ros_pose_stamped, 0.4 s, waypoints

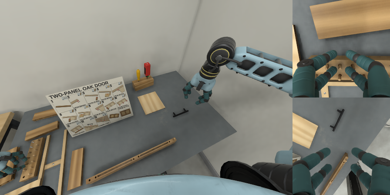R 400 -266 302, 0 0 -100, -70 -71 0, 38, tips 19 -28 131, 19 27 131, -19 27 131, -19 -28 131. L 243 654 46, 0 0 -100, 96 29 0, 15, tips 19 16 131, 19 -15 131, -19 -16 131, -19 16 131. Base. Camera 127 -7 667, 62 -7 -78, -10 -99 0
right_pose: {position: {x: 0.3995, y: -0.2662, z: 0.3016}, orientation: {x: 0.925, y: -0.379, z: 0.002, w: 0.001}}
right_gripper: {position: 0.0384}
right_thumb: {thumb_x: 0.0186, thumb_y: -0.0276, thumb_z: 0.1310}
right_index: {index_x: 0.0186, index_y: 0.0270, index_z: 0.1309}
right_middle: {middle_x: -0.0186, middle_y: 0.0271, middle_z: 0.1310}
right_ring: {ring_x: -0.0186, ring_y: -0.0275, ring_z: 0.1311}
left_pose: {position: {x: 0.2429, y: 0.6538, z: 0.0459}, orientation: {x: -0.596, y: -0.803, z: 0.000, w: 0.001}}
left_gripper: {position: 0.0152}
left_thumb: {thumb_x: 0.0188, thumb_y: 0.0160, thumb_z: 0.1307}
left_index: {index_x: 0.0186, index_y: -0.0155, index_z: 0.1306}
left_middle: {middle_x: -0.0186, middle_y: -0.0160, middle_z: 0.1310}
left_ring: {ring_x: -0.0186, ring_y: 0.0158, ring_z: 0.1308}
base: {forward: 0.0000, left: 0.0000, turn_left: 0.000}

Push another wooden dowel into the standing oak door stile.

right_pose: {position: {x: 0.3997, y: -0.2659, z: 0.3016}, orientation: {x: 0.925, y: -0.379, z: 0.002, w: 0.001}}
right_gripper: {position: 0.0390}
right_thumb: {thumb_x: 0.0186, thumb_y: -0.0279, thumb_z: 0.1310}
right_index: {index_x: 0.0186, index_y: 0.0278, index_z: 0.1308}
right_middle: {middle_x: -0.0186, middle_y: 0.0278, middle_z: 0.1309}
right_ring: {ring_x: -0.0186, ring_y: -0.0275, ring_z: 0.1310}
left_pose: {position: {x: 0.2428, y: 0.6538, z: 0.0365}, orientation: {x: -0.596, y: -0.803, z: -0.001, w: 0.002}}
left_index: {index_x: 0.0186, index_y: -0.0155, index_z: 0.1305}
left_middle: {middle_x: -0.0186, middle_y: -0.0160, middle_z: 0.1309}
left_ring: {ring_x: -0.0186, ring_y: 0.0162, ring_z: 0.1317}
base: {forward: -0.0001, left: -0.0002, turn_left: 0.000}
